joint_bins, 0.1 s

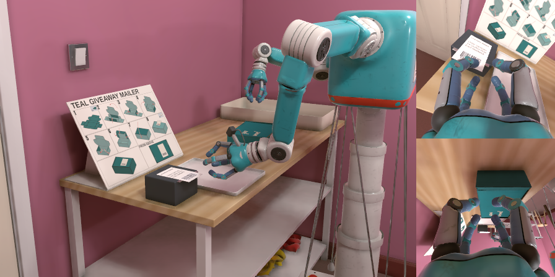R joints 46 30 -30 85 70 -93 -97, 499 -141 173, -4 43 -90, -76 57 30, 34, tips 0 -23 123, 24 0 123, 0 24 123, -24 0 123. L joints 37 92 -109 109 -65 -59 -41, 358 553 113, 94 7 -35, 35 -35 87, 36, tips 0 25 123, 25 0 123, 0 -25 123, -25 0 123. Torso joints 541. Base. Camera -198 1663 535, 44 -86 -27, -89 -45 0

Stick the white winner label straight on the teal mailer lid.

128 128 128 128 128 128 128 70 128 128 128 128 128 128 128 128 128 128 128 128 124 123 128 117 119 120 127 73 128 128 128 128 128 128 128 128 128 128 128 128 128 128 128 128
